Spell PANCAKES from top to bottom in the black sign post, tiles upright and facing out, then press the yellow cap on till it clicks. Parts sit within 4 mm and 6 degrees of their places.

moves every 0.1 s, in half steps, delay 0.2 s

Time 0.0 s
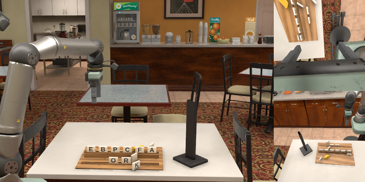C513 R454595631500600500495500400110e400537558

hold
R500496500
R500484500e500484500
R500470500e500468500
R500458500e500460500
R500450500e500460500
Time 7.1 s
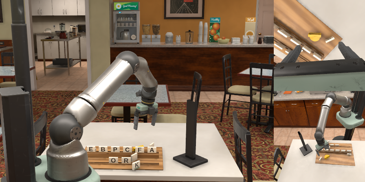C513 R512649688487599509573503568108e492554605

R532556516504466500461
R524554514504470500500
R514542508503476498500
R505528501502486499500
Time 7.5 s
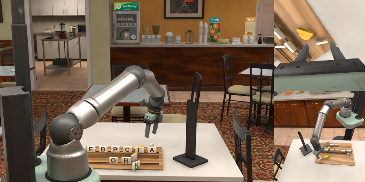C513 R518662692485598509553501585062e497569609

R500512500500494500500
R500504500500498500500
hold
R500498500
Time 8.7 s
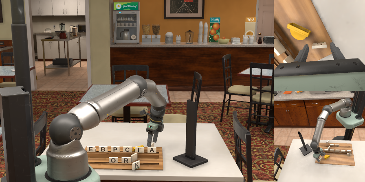C513 R519673692484598508546500589062e499577611

hold
hold
R500500500500500500470
R500500500
hold
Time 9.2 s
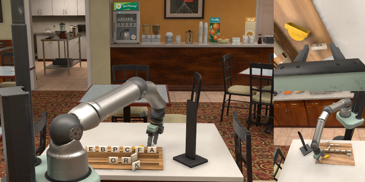C513 R519674692484598508546500589062e499578612

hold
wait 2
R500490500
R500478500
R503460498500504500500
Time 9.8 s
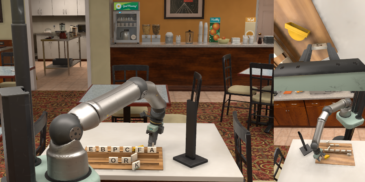C513 R519674692484598508546500589043e499577611

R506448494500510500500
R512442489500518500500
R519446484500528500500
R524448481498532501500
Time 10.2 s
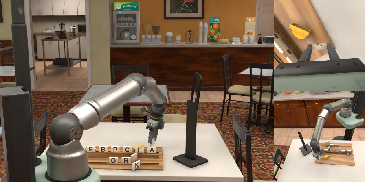C513 R520665692485598509551500586044e498569608

R525448479498534501500
R525450479500536500500
R525448479500536500500
R525448479500536500500
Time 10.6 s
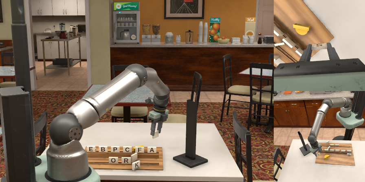C513 R526651687488598513574500567043e498559603

R525450479500536500500
R525450479498536501500
R526448480498536501500
R526448480500536500500
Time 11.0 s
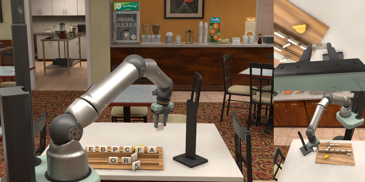C513 R531641682492598515588500547043e496550598

R525450479500536500500
R525450479499534498500
R526448478499534498500
R525448479500536500500
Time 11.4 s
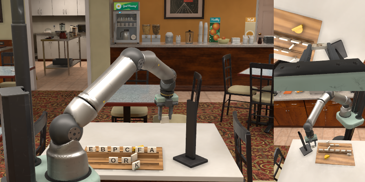C513 R536630678496598517598500521043e493543594

R526450478500536500500
R525450479500536500500
R525448479500536500500
R525448479498536501500
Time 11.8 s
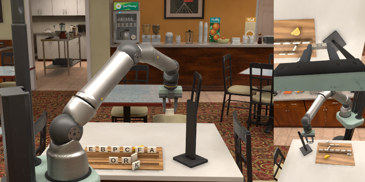C513 R542618673501599517600500493043e490537591

R525448479498536501500
R526450478500536500500
R526450478500536500500
R526450478500536500500
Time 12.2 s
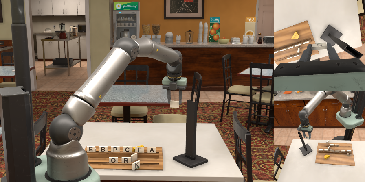C513 R548605667506599516592500462043e488534589

R527454479499536498500
R535464480499534498500
R543478482500534500500
R549492485500534500500
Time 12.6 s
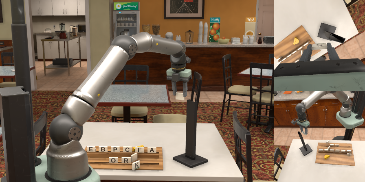C513 R555595662511599513579499438043e487533589

R551500489500532500500
R539502491500524500500
R527504494500516500500
hold
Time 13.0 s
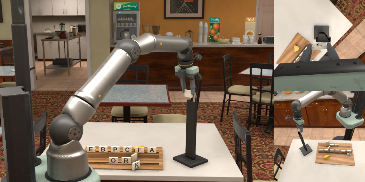C513 R564594660513599510563500423043e492539591

R504500500
hold
R500500500
hold
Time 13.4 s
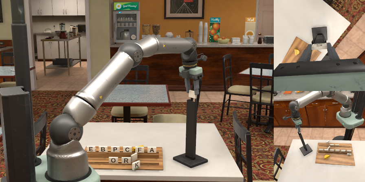C513 R567594659514599510559500420043e493540592

R498504501
R498510501
R498516501500498500500
R497522499
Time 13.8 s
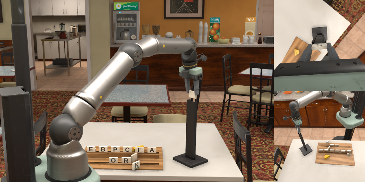C513 R567596659514599510559500420043e493540592

R497524499
R500522500
R500516500
R500510500
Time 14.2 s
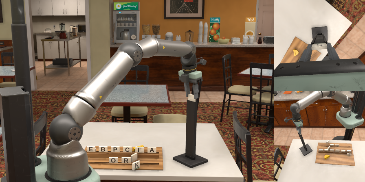C513 R566601659513599510560500420043e492540591

hold
hold
hold
R500500500502500499515
hold
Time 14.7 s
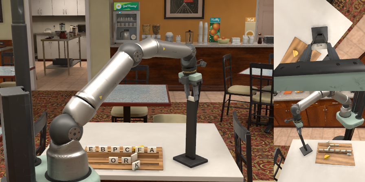C513 R566602659513599510560500420043e493540592

hold
hold
hold
hold
